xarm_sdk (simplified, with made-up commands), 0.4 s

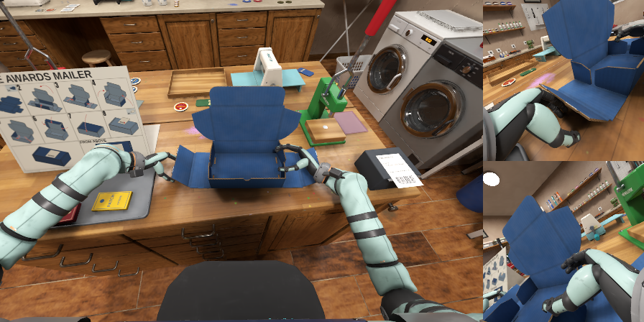R 454 -124 71, 1 99 -14, 100 0 8, 60, tips 13 3 104, 17 76 105, 3 76 105. L 439 213 15, -16 -47 -87, -94 34 -1, 36, tips 13 -14 104, 17 -65 105, 4 -61 104. Base. Head -1 49. Camera 105 1 531, 59 -1 -80, -1 -100 0
right.set_servo_cartesian([454.1, -123.9, 71.0, 150.0, -80.7, 119.6])
right.set_gripper_position(637)
right.move_thumb(12.7, 2.9, 104.4)
right.move_index(17.3, 75.7, 105.1)
right.move_middle(3.3, 76.0, 105.1)
left.set_servo_cartesian([439.1, 212.9, 14.8, -179.6, -29.7, -109.9])
left.set_gripper_position(383)
left.move_thumb(12.8, -14.0, 104.4)
left.move_index(17.3, -64.7, 105.4)
left.move_middle(3.7, -61.2, 103.5)
base.move(0.0, 0.0, 0.0)
head.move(-0.5, 49.2)

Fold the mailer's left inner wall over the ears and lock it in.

right.set_servo_cartesian([455.2, -123.8, 67.3, 151.8, -80.9, 117.9])
right.set_gripper_position(629)
right.move_thumb(8.7, 3.2, 104.1)
right.move_index(17.3, 75.9, 105.1)
right.move_middle(0.4, 75.0, 106.2)
left.set_servo_cartesian([441.5, 188.6, 38.7, -177.3, -28.9, -115.2])
left.set_gripper_position(410)
left.move_thumb(12.7, -13.7, 104.5)
left.move_index(18.2, -64.7, 105.4)
left.move_middle(3.7, -65.3, 105.3)
base.move(0.0, -0.1, 0.0)
head.move(-0.6, 49.1)
